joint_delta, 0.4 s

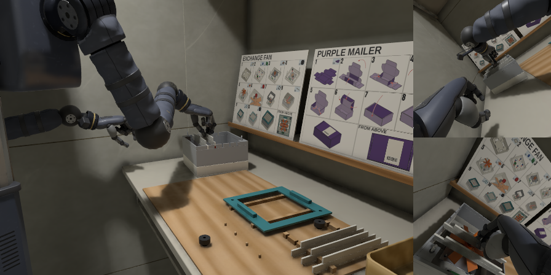R joints 19 13 -30 99 -24 -89 65, 569 -206 936, 17 -12 -98, 76 -62 21, 0, tips 15 41 123, 24 53 126, 6 53 125, -10 43 56, -22 42 51. L joints -25 9 -33 123 -17 -29 10, 370 -5 929, 47 -24 -85, -76 39 -53, 12, tips 15 -28 124, 15 -66 125, 6 -44 74, -10 -40 66, -21 -40 59. Torso joints 822. Base. Camera -427 -875 1189, 81 54 -22, 55 -83 -3

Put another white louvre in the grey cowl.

R496500499492497510506501t507540474i493475486m498478486r500500500l500500500 L500500500500500500500499t500499500i500500500m500500500r500500500l500500500 B500500500
